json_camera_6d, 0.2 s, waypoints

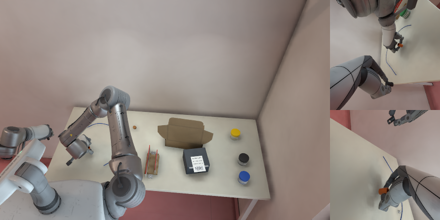R -416 215 1500, 34 42 84, -56 -63 54, 4, tips 17 36 122, 19 66 124, 7 48 74, -11 45 65. L -620 141 1426, -20 24 95, -89 36 -27, 4, tips 16 -35 134, 17 -64 136, 7 -47 74, -11 -45 66. Base. Camera 2061, 2 -68 -74
{"right": {"position": [-0.416, 0.215, 1.500], "rotation": [-0.758, 0.652, -0.027, -0.560, -0.628, 0.540], "gripper": 0.004, "thumb": [0.017, 0.036, 0.122], "index": [0.019, 0.066, 0.124], "middle": [0.007, 0.048, 0.074], "ring": [-0.011, 0.045, 0.065]}, "left": {"position": [-0.620, 0.141, 1.426], "rotation": [0.405, 0.904, -0.140, -0.893, 0.357, -0.275], "gripper": 0.004, "thumb": [0.016, -0.035, 0.134], "index": [0.017, -0.064, 0.136], "middle": [0.007, -0.047, 0.074], "ring": [-0.011, -0.045, 0.066]}, "base": [0.000, 0.000, 0.000]}

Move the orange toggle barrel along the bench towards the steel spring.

{"right": {"position": [-0.416, 0.219, 1.505], "rotation": [-0.758, 0.652, -0.027, -0.560, -0.628, 0.540], "gripper": 0.000, "thumb": [0.016, 0.040, 0.121], "index": [0.019, 0.062, 0.122], "middle": [0.007, 0.048, 0.074], "ring": [-0.011, 0.045, 0.065]}, "left": {"position": [-0.620, 0.141, 1.426], "rotation": [0.405, 0.903, -0.140, -0.893, 0.357, -0.275], "gripper": 0.000, "thumb": [0.018, -0.040, 0.133], "index": [0.018, -0.059, 0.135], "middle": [0.007, -0.047, 0.074], "ring": [-0.011, -0.045, 0.065]}, "base": [0.000, 0.000, 0.000]}
